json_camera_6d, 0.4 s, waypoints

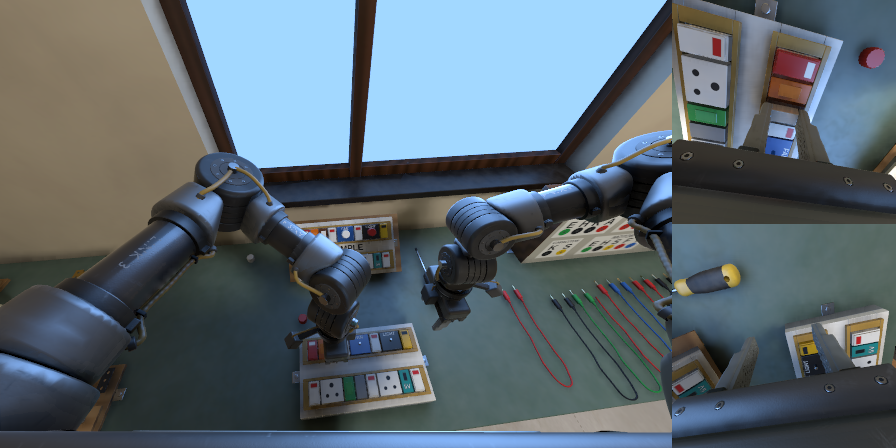R 233 211 595, 0 67 74, 11 74 -67, 64. L -5 293 593, 0 67 74, -11 -74 66, 29. Base. Head 0 48. Camera 704, 0 -67 -74
{"right": {"position": [0.233, 0.211, 0.595], "rotation": [0.994, -0.079, 0.073, 0.108, 0.735, -0.669], "gripper": 0.064}, "left": {"position": [-0.005, 0.293, 0.593], "rotation": [-0.994, 0.082, -0.077, -0.113, -0.739, 0.664], "gripper": 0.029}, "base": [0.000, 0.000, 0.000], "head": [0.001, 0.837]}

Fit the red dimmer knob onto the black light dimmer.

{"right": {"position": [0.233, 0.210, 0.595], "rotation": [0.994, -0.079, 0.074, 0.108, 0.735, -0.670], "gripper": 0.064}, "left": {"position": [-0.004, 0.292, 0.592], "rotation": [-0.994, 0.082, -0.077, -0.113, -0.740, 0.663], "gripper": 0.044}, "base": [0.000, 0.000, 0.000], "head": [0.000, 0.837]}
